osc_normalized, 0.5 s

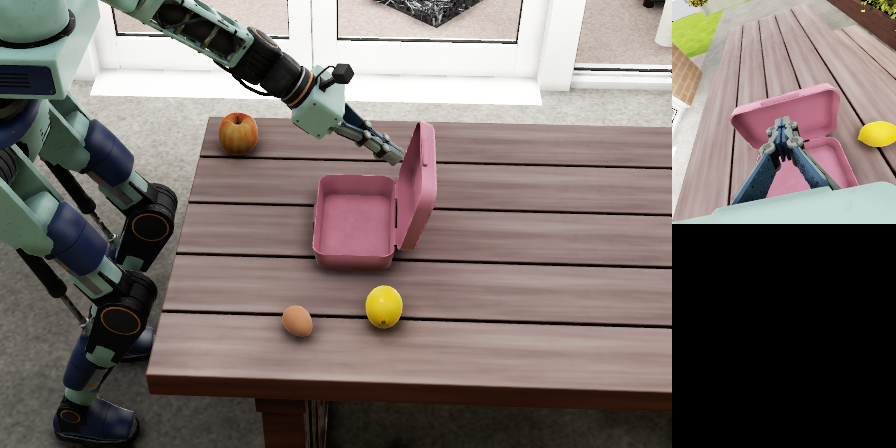R 645 -164 176, 76 1 -65, 0 -100 -1, 0. Camera 623 -1416 1155, -4 74 -67, 100 5 -1

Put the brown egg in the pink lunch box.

[-0.070, -0.117, -0.043, 0.116, 0.074, -0.110, 0.78]
